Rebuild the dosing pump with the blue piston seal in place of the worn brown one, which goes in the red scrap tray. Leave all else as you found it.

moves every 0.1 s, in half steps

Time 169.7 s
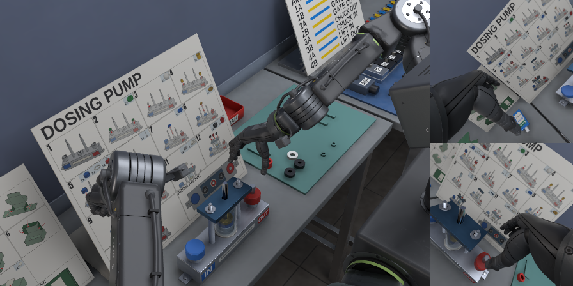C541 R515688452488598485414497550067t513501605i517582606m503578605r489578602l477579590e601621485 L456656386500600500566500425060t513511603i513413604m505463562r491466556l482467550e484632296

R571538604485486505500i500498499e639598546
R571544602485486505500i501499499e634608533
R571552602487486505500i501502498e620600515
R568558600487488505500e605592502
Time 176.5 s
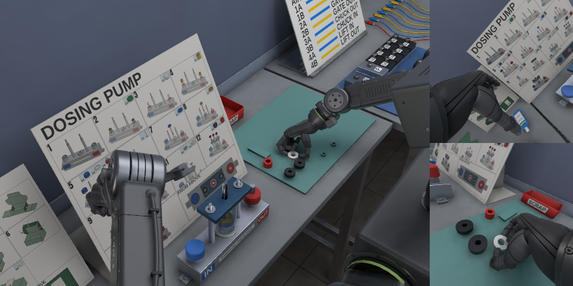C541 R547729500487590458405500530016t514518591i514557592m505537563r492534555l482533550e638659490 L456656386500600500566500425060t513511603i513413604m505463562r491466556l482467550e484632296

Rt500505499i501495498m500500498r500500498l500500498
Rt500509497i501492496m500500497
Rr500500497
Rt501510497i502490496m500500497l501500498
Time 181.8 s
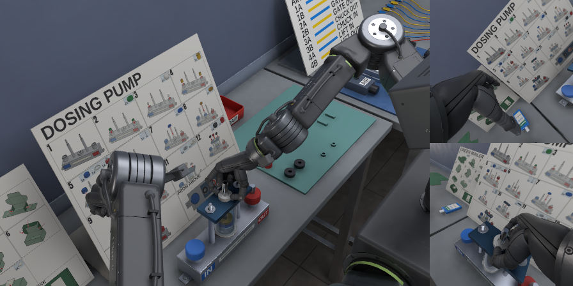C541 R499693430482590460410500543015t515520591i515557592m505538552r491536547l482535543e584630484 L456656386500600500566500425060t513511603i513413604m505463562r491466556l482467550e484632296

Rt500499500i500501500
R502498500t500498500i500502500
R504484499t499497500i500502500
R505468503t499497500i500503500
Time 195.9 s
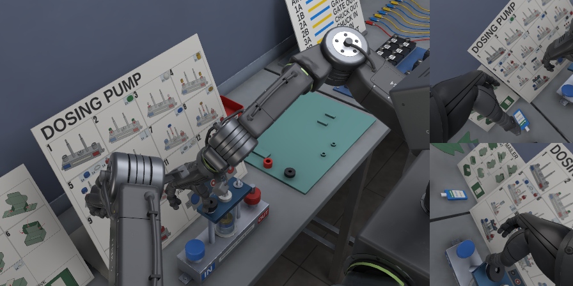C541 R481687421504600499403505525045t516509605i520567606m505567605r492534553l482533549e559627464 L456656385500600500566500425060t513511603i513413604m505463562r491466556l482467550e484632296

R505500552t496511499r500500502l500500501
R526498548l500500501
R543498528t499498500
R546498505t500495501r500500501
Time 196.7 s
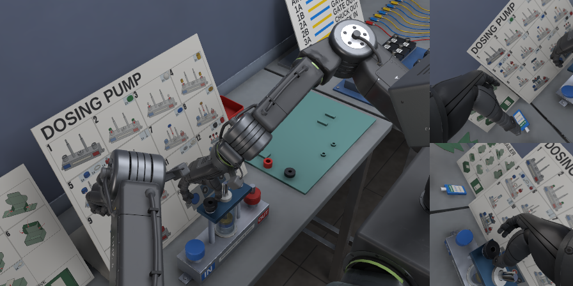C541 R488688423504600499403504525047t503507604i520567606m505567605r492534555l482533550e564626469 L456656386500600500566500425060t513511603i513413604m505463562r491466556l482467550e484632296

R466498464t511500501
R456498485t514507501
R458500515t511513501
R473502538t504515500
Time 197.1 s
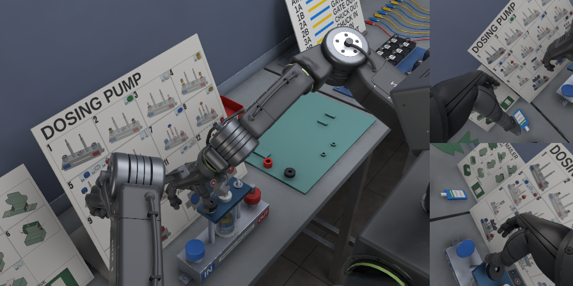C541 R481688421504600499403504525045t518509605i520567606m505567605r492534555l482533550e559627465 L456656385500600500566500425060t513511603i513413604m505463562r491466556l482467550e484632296

R503500551t500510500
R526498548t496503500
R543496528t495498500
R546498505t494494500e524488517
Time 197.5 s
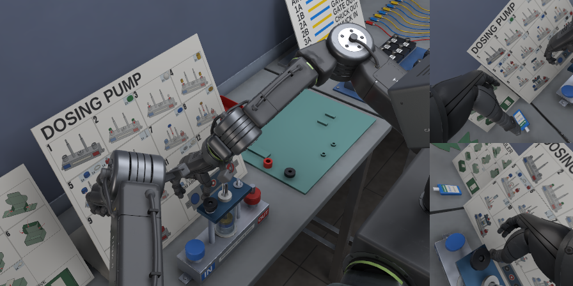C541 R484687428504600499403504525037t514518604i520567606m505567605r492534555l482533550e563628470 L456656386500600500566500425060t513511603i513413604m505463562r491466556l482467550e484632296

R539500480t496492500e511486502
R524500460t498493500
R502500451t500493500
R481498451t504494501
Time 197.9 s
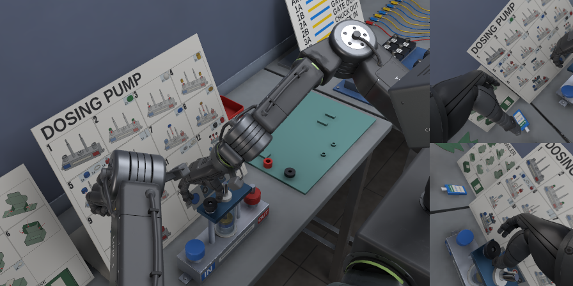C541 R488688423504600499403504525049t503506603i520567606m505567605r492534555l482533550e564626469 L456656386500600500566500425060t513511603i513413604m505463562r491466556l482467550e484632296

R464498467t509499501
R456498487t512506502
R461500517t510512501
R474502540t504515500
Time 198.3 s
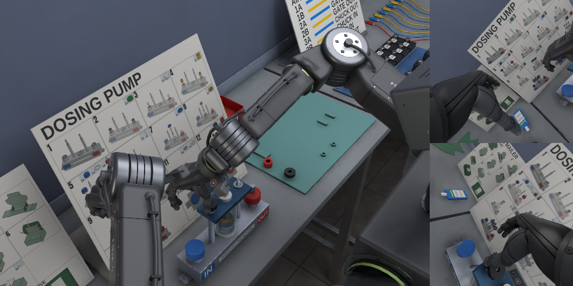C541 R481688421504600499403504525049t518506605i520567606m505567605r492534555l482533550e559628465 L456656385500600500566500425060t513511603i513413604m505463562r491466556l482467550e484632296

R501500551t500513499
R525498550t496509499e531496530
R543498530t495503500
R548500506t494499500
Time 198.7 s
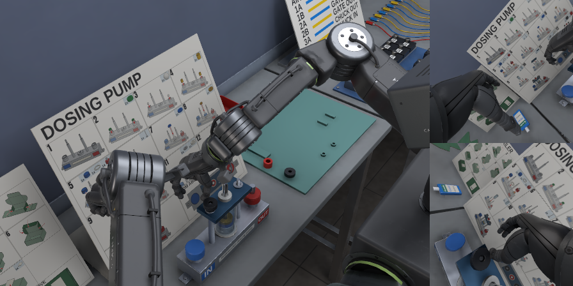C541 R484688428504600499403504525035t515519604i520567606m505567605r492534555l482533550e563628469 L456656386500600500566500425060t513511603i513413604m505463562r491466556l482467550e484632296

R539500480t495496501
R522500461t498493501
R500500451t500491501
R481500451t505491501
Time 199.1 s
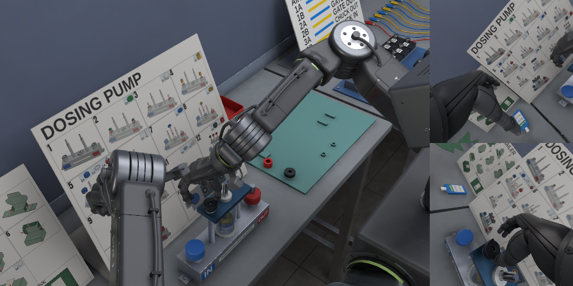C541 R488688423504600499403504525045t501510603i520567606m505567605r492534555l482533550e564626469 L456656386500600500566500425060t513511603i513413604m505463562r491466556l482467550e484632296

R466498464t511495501
R455498483t516504502
R457498511t515512501
R469502537t507516500e501508506
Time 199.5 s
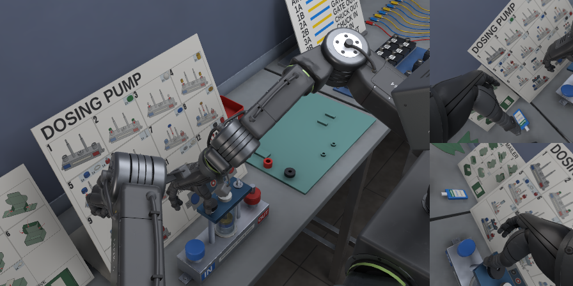C541 R481688421504600499403504524049t518506605i520567606m505567605r492534555l482533550e559628465 L456656385500600500566500425060t513511603i513413604m505463562r491466556l482467550e484632296

R499502551t501514500e519502523
R527498550t498508500e531496530
R548496535t497504500
R554498515t495499500
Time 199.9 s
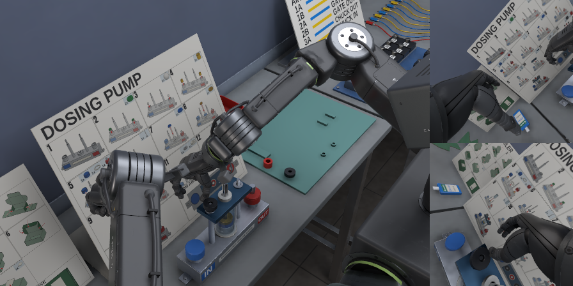C541 R485688429504600499403504525034t517520604i520567606m505567605r492534555l482533550e563628469 L456656386500600500566500425060t513511603i513413604m505463562r491466556l482467550e484632296

R538500486t495495500
R518500459t496493500
R501498447501500504500t497494500
R496496444502500508500t502493501
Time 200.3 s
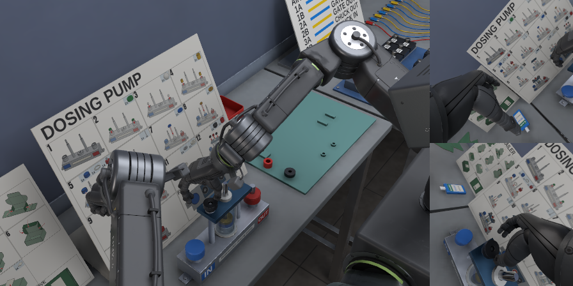C541 R488688424503600499403503525044t502511603i520567606m505567605r492534555l482533550e564627469 L456656386500600500566500425060t513511603i513413604m505463562r491466556l482467550e484632296

R511496445t509495501
R528496451t514502502e492486483
R545498472t511505501e510484500
R554500497t502503500e524486515
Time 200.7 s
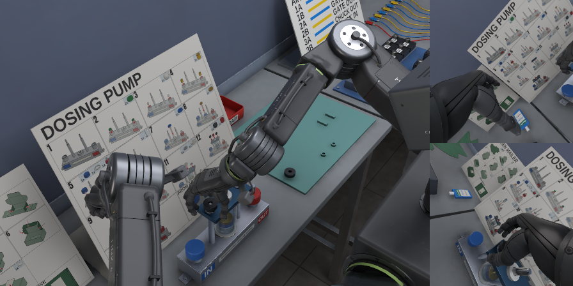C541 R492688416500600500403500525045t515510605i520567606m505567605r492534555l482533550e562624467 L456656385500600500566500425060t513511603i513413604m505463562r491466556l482467550e484632296

R549500530e535494531
R534498552t497501500e541500538
R506500558t498501500e531508532
R482500551i499495500m498491499e512512516
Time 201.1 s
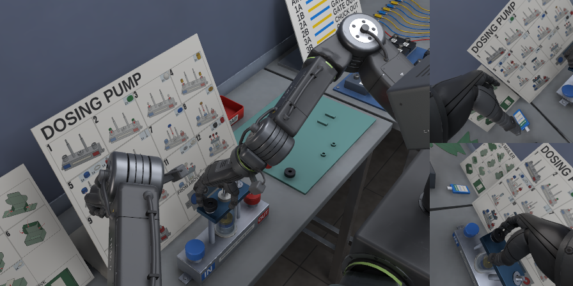C541 R496688423500600500403500525046t513511604i521572606m506569606r492534555l482533550e569624472 L456656385500600500566500425060t513511603i513413604m505463562r491466556l482467550e484632296

R462500531i498492499
R450498505m500499500
R453500471i500499500
R471500449i500501500m500501500
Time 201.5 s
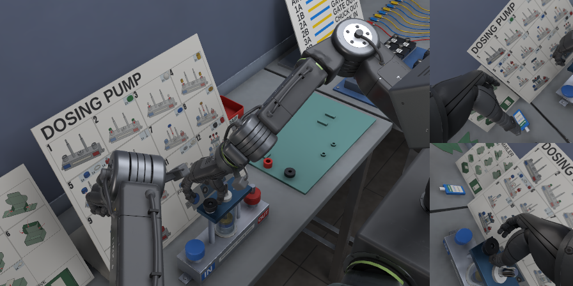C541 R488688424501600500403501525046t508508604i520566605m505566605r492534555l482533550e565626470 L456656386500600500566500425060t513511603i513413604m505463562r491466556l482467550e484632296

R500498443
R526498449t508507501i500501500
R545498472t507508500e511484502
R557500498500498502500t502503500e526486517
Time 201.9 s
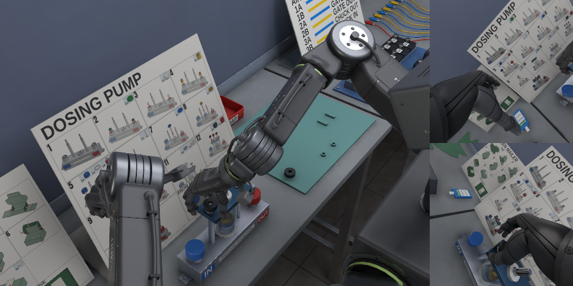C541 R492688416500600500403500525042t514512604i520567605m505567605r492534555l482533550e562625467 L456656385500600500566500425060t513511603i513413604m505463562r491466556l482467550e484632296

R550498532500484500500t499500500e548496541
R532498553500470500500e554512554
R498500539500460500500t499499500e533520540
R474500512500456500500m499492499
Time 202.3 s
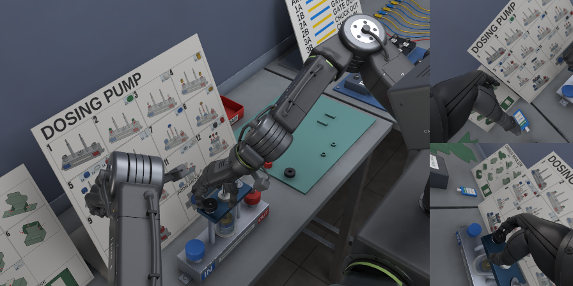C541 R495688422500600500400500508045t513512605i521571605m505569605r492534555l482533550e570625474 L456656386500600500566500425060t513511603i513413604m505463562r491466556l482467550e484632296

R472500494500456500500i498494500m500495499
R480498492500458500500m500499500
R493500495500470500500i500499500
hold
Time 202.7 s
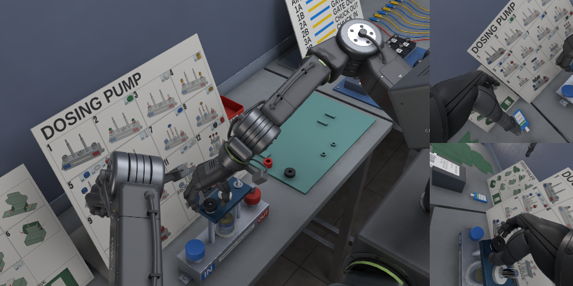C541 R492688421500600500401500486042t513512604i520566605m505566605r492534555l482533550e569629475 L456656385500600500566500425060t513511603i513413604m505463562r491466556l482467550e484632296

R504498501m500501500
Ri500501500
hold
hold
hold
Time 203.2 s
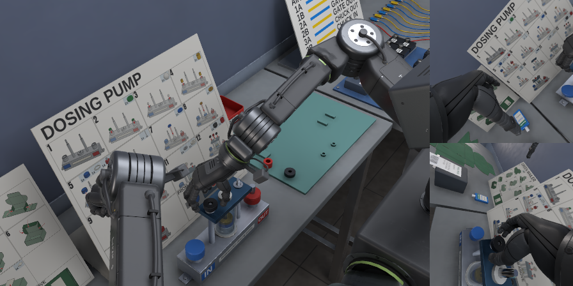C541 R492688421500600500401500485043t513512604i520567605m505567605r492534555l482533550e569629475 L456656386500600500566500425060t513511603i513413604m505463562r491466556l482467550e484632296

R504500501500544500500
R500500502500582500500e468468456
R489498504500578498500
R475496507499546494500
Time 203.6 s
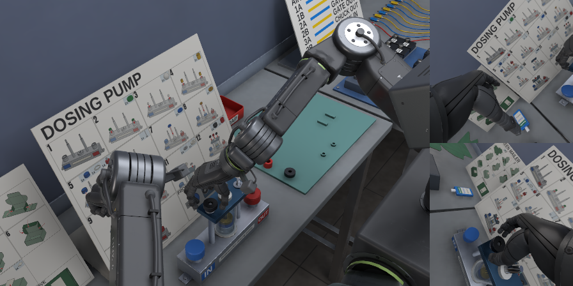C541 R491688422501600500402501521043t513512604i520567605m505567605r492534555l482533550e566625470 L456656385500600500566500425060t513511603i513413604m505463562r491466556l482467550e484632296

R467496497499518494500
R464498483
R459498482t501505500
R456498493t502510500
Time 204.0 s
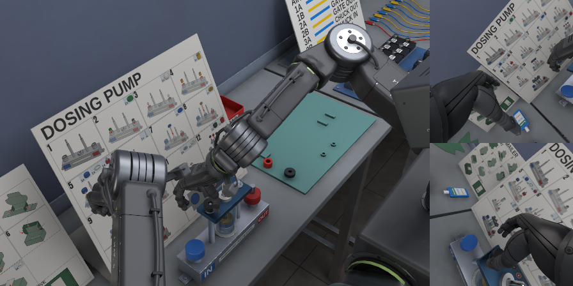C541 R485688420504600499403504525053t514502604i520567605m505567605r492534555l482533550e560626466 L457656386500600500566500425060t513511603i513413604m505463562r491466556l482467550e484632296

R461498519t501514500
R478500539t498514500
R503500553t497510499
R527500550t497503500e531496530
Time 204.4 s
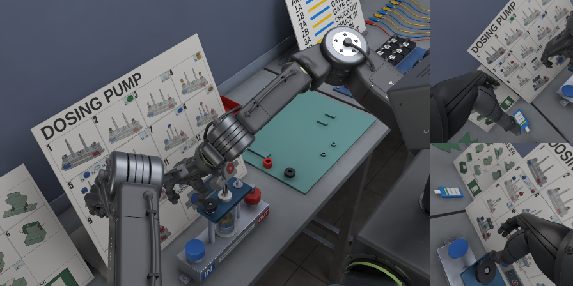C541 R481689426504600499403504525038t513517604i520567605m505567605r492534555l482533550e560628466 L456656386500600500566500425060t513511603i513413604m505463562r491466556l482467550e484632296

R546498533t499497500
R552498514t500495500
R537500484
R518500461t500497500
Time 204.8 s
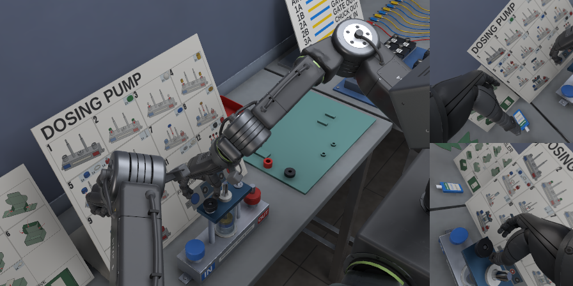C541 R487688428503600499403503525042t513513604i520567605m505567605r492534555l482533550e566626471 L456656386500600500566500425060t513511603i513413604m505463562r491466556l482467550e484632296

R501498449501500504500
R497496446502500508500
R511496447t509501501
R528496451t512506501
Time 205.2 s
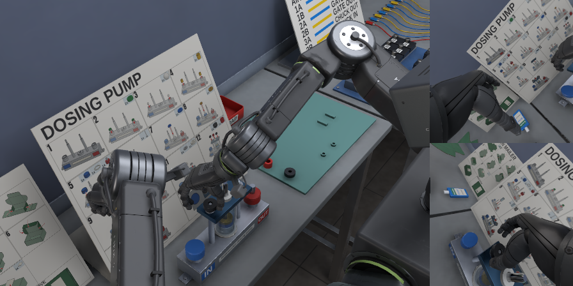C541 R489688419500600500403500525047t511508604i520567605m505567605r492534555l482533550e562625467 L456656386500600500566500425060t513511603i513413604m505463562r491466556l482467550e484632296

R545498472t509508501e510484500
R554500497t501503500
R549500530t498501500
R534498552
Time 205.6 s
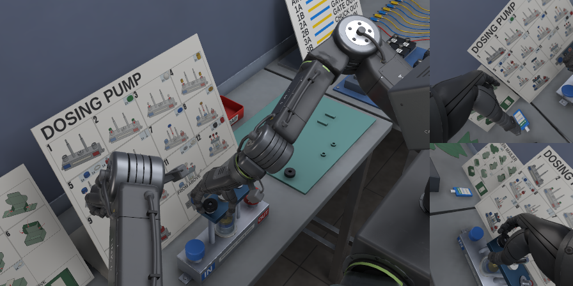C541 R496688419499600500403499525046t514512604i520568605m507574606r492534555l482533550e565623469 L456656385500600500566500425060t513511603i513413604m505463562r491466556l482467550e484632296

R506500558
R484500550i499496500m498491499
R461500529i499493500
R450500505m500499500
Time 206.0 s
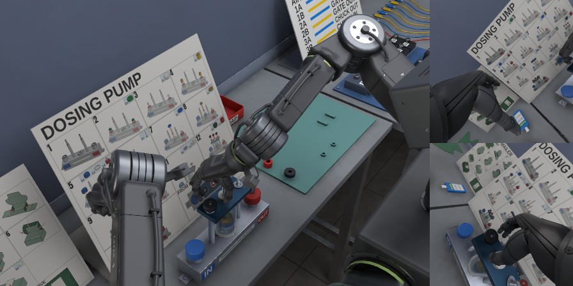C541 R492688426500600499403500525042t513512604i520567605m505566605r492534555l482533550e569625473 L457656386500600500566500425060t513511603i513413604m505463562r491466556l482467550e484632296

R453500473i500499500e458502464
R471500449
R500498443i500501500
R526498449t508507501
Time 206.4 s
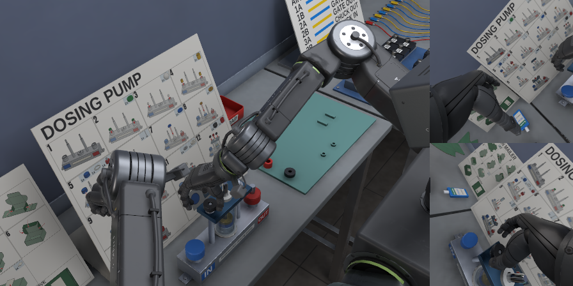C541 R488688419500600500403500525046t510508604i520567605m505567605r492534555l482533550e562625467 L456656386500600500566500425060t513511603i513413604m505463562r491466556l482467550e484632296

R545498472t506508500
R556498496t502503500
R551498528t499500500
R536498552t499499500e542498536
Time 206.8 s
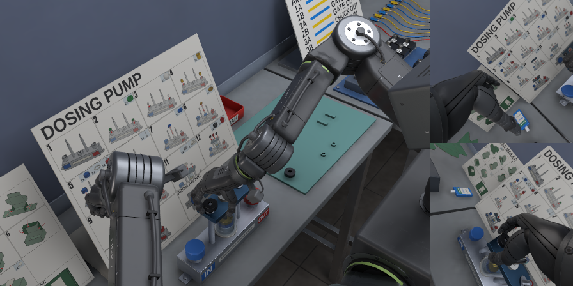C541 R495688418499600500403500525046t513512604i520568605m507574606r492534555l482533550e565623469 L456656385500600500566500425060t513511603i513413604m505463562r491466556l482467550e484632296

R506500558
R484500550m499491499
R462500531i498493500
R450500505i499497500m500499500
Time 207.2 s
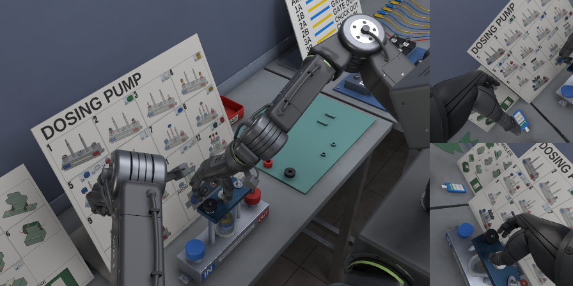C541 R492688426500600499403500525042t513512604i520567605m505566605r492534555l482533550e569625472 L457656386500600500566500425060t513511603i513413604m505463562r491466556l482467550e484632296

R453500473i500499500m500501500
R471500449
R502498444e473490467
R526498449t507507501
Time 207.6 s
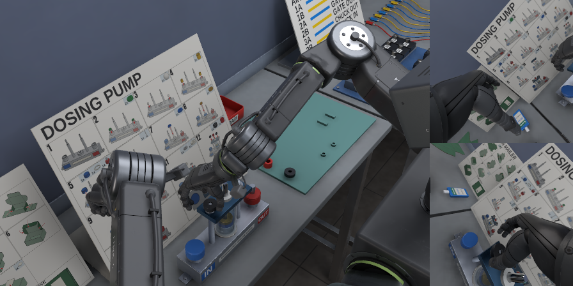C541 R488688419500600500403500525046t510508604i520567605m505567605r492534555l482533550e562625467 L456656386500600500566500425060t513511603i513413604m505463562r491466556l482467550e484632296

R545498472t506508500
R556498496t502503500
R551498528t500501500
R536498552t499499500
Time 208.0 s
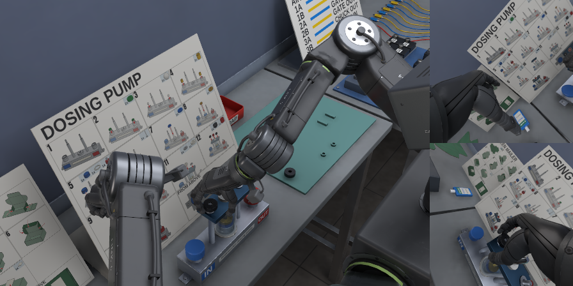C541 R496688418499600500403500525046t513512604i520567605m507574606r492534555l482533550e565623469 L456656385500600500566500425060t513511603i513413604m505463562r491466556l482467550e484632296

R506500558
R483500553m498491499
R462500531i498493500e489508494
R450498505i499497500m500499500
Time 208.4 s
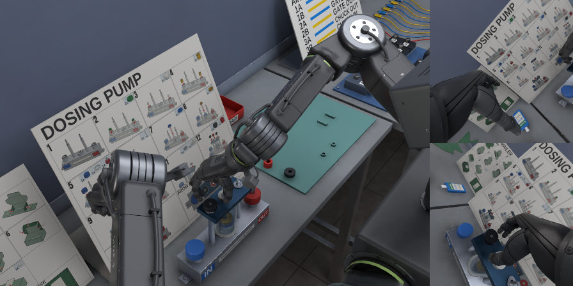C541 R492688426500600499403500525042t513512604i520567605m505566605r492534555l482533550e569625473 L457656386500600500566500425060t513511603i513413604m505463562r491466556l482467550e484632296

R455500471i499500500
R471498449i500501500
R502498442m500501500
R526498449t507507501
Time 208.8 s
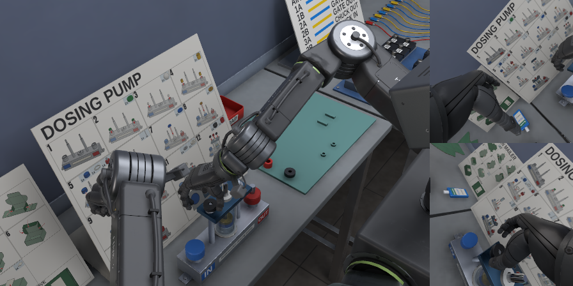C541 R488688419500600500403500525046t510508604i520567605m505567605r492534555l482533550e563625467 L456656386500600500566500425060t513511603i513413604m505463562r491466556l482467550e484632296

R547500472t506509500
R556500496500498500500t502503500e526486517
R550498532500484500500t500501500e546496541
R532498553500470500500t499499500e554508554
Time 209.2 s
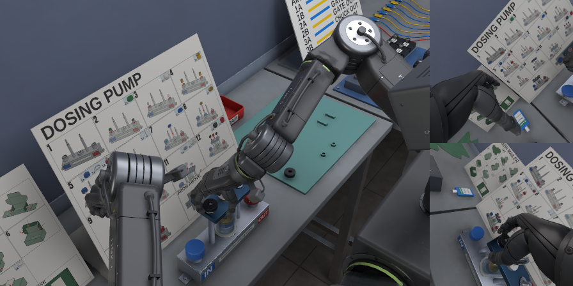C541 R496688419500600500402500520045t513513604i520568605m506574606r492534555l482533550e566623469 L456656385500600500566500425060t513511603i513413604m505463562r491466556l482467550e484632296

R499500541500460500500m499495500e533520542
R474502514500456500500m499492500e506522517
R471500496500456500500i498494500m499494500
R480500492500458500500m500498500
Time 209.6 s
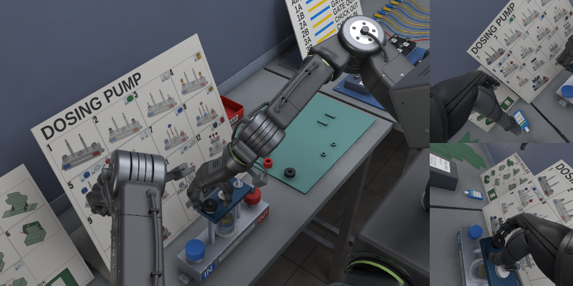C541 R492689422500600500400500495042t513512604i520567605m505566605r492534555l482533550e569626474 L456656386500600500566500425060t513511603i513413604m505463562r491466556l482467550e484632296

R493498495500470500500i500499500m500501500
hold
Ri500501500
hold
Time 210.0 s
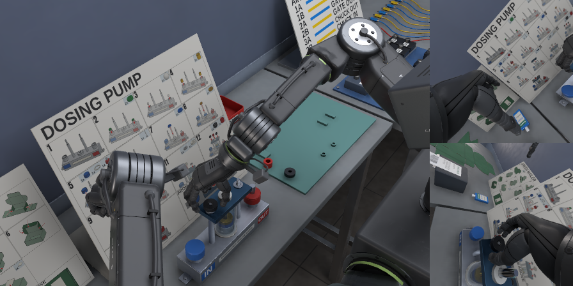C541 R492688421500600500401500485042t513512604i520567605m505567605r492534555l482533550e570628475 L456656386500600500566500425060t513511603i513413604m505463562r491466556l482467550e484632296

hold
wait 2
R504502499t500503500i500497500m500497500
R504504499t500505500i500495500m500495500
Ri500495500m500495500
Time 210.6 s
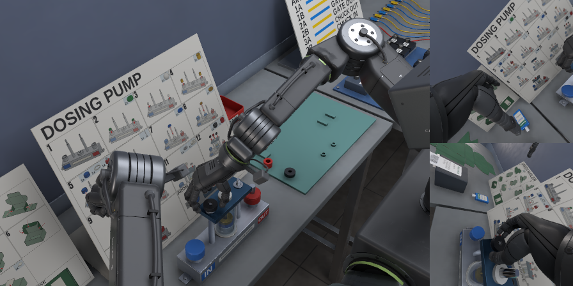C541 R492689421500600500401500485038t513514604i520565605m505565605r492534555l482533550e569628475 L456656386500600500566500425060t513511603i513413604m505463562r491466556l482467550e484632296

R502502502t500504500i500495500m500495500
Rt500504500i500495500m500495500
Ri500495500m500495500
Rt500499500i500494500m500495500
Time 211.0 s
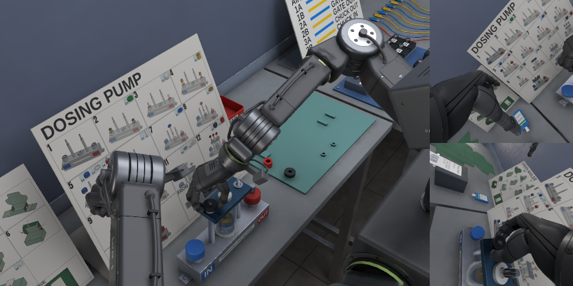C541 R492689421500600500401500485028t513518605i520558605m505558606r492534555l482533550e569628475 L456656386500600500566500425060t513511603i513413604m505463562r491466556l482467550e484632296

Ri500494500m500494500
Ri500494500m500494500
R504500499t500509498i499495498m500495498
Rt503531490i498485494m499487493r500500498l500500498
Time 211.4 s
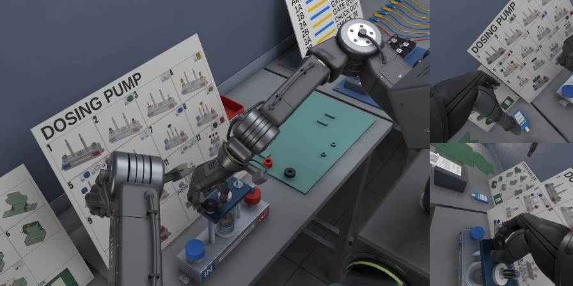C541 R491689421500600500401500485024t513517604i520554605m505554606r492534555l482533550e569628475 L456656386500600500566500425060t513511603i513413604m505463562r491466556l482467550e484632296

Rt506546476i497477489m499479487
Rt507549470i496474487m499476485r500500497l501500498
R504498501500504500500i497472486m499475485l501500498
R502498502500520500500r500500498
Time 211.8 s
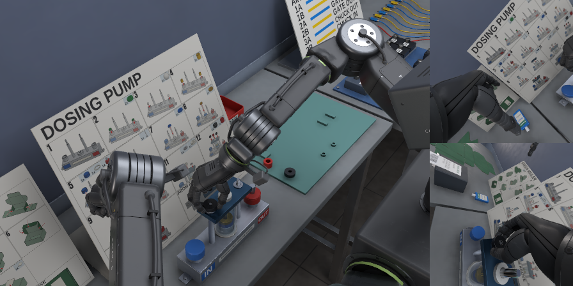C541 R492689421500600500401500486021t514521604i520554605m505554605r492534552l483533547e569628475 L456656386500600500566500425060t513511603i513413604m505463562r491466556l482467550e484632296

R502498502500540500500t504542477i497475489m499477488r500500498l500500498
R504498499500554500500t502536483i497480492m499481491r500500498l500500498
R504498499500560502500r500500498e477478468
R504498501500560502500t505539481i497479491m497479489r500500498l500500498
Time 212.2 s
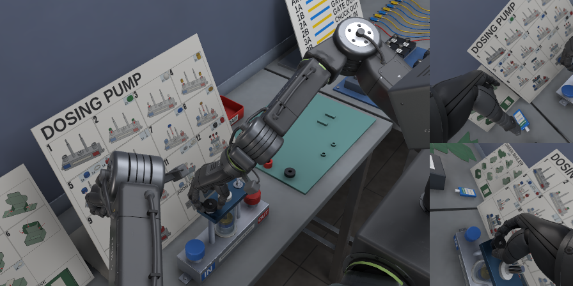C541 R492689421500600500401500516021t510520604i522552605m510555605r492534550l482533545e567626471 L456656386500600500566500425060t513511603i513413604m505463562r491466556l482467550e484632296

R504498499500560502500t508543477i495478490m494476487r499500498
R504498501500560500500t510542477l500501498
R505498503500558500500i500476489r500501499e472474453
R505498503500542500500t511546472i498474487m500474485r500501499
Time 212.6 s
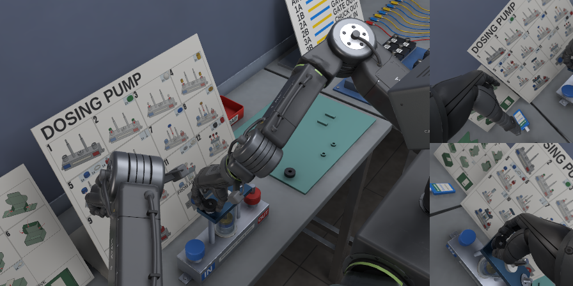C541 R492689421500600499413500549020t510521604i520553605m504554605r492534548l482534543e562623465 L456656386500600500566500425060t513511603i513413604m505463562r491466556l482467550e484632296

Rt511547470i496473487m500473484l500501499
Rr500501499
Ri495474487
hold
hold
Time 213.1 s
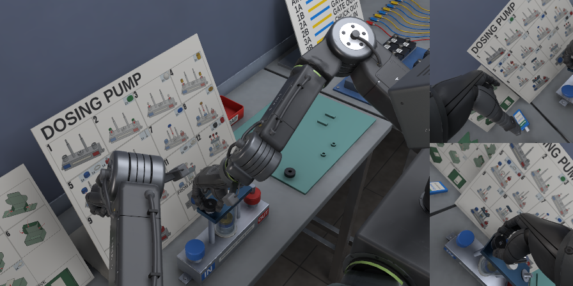C541 R492689421500600500416500554020t509521604i521553605m505555605r492535547l482535543e561621462 L456656386500600500566500425060t513511603i513413604m505463562r491466556l482467550e484632296

Rt507528490i497486495m500485494
R504500501t501500500i501500500m500499500
Rt500499500i501501500m500501500
Rt500499500i500501500m500501500
Rt500499499i500502499m500501499
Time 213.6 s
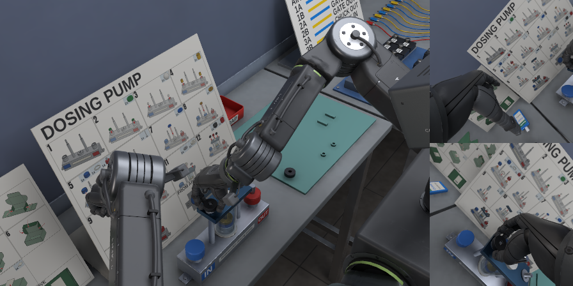C541 R492689421500600500416500554025t508519604i522555606m505557606r492535547l482535543e561621462 L456656386500600500566500425060t513511603i513413604m505463562r491466556l482467550e484632296

R504498499t501498500i500502500m500502500
R504484499t502494500i500509499m500508499r500500502l500500502
R507466503t503490501i499514500m500514500r500499503l500499502
R519450523500498500500t503489501i498514500m500513500r500499507l500498505
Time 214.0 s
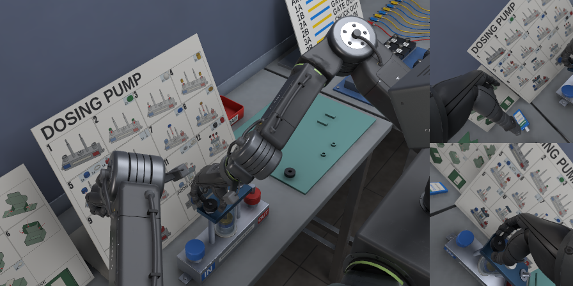C541 R492688421500600500416500554037t510514604i522563605m505564605r492535549l482535544e561620462 L456656386500600500566500425060t513511603i513413604m505463562r491466556l482467550e484632296

R538448543500494500500t502493500m500508500r500499505l500499503e558470535
R560466569500490500500e583472552
R576492588500486500500r500500502l500500501e598488569
R587512600500486500500t501500500r500500502l501499503e609508579
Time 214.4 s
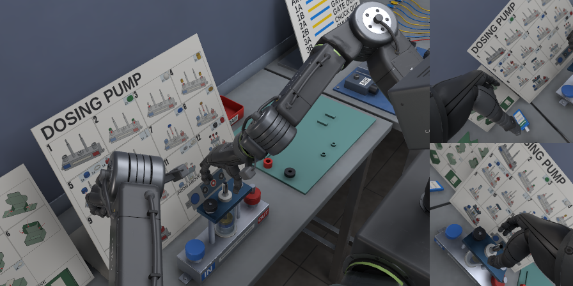C541 R500681431499600500413500550052t512507604i520571605m505572605r492534554l482533547e574616470 L456656386500600500566500425060t513511603i513413604m505463562r491466556l482467550e484632296

R589526604500484500500e615526582
R587536602500484498500e618538575
R586544598500486498500e618548567
R583554595500486498500e618556557
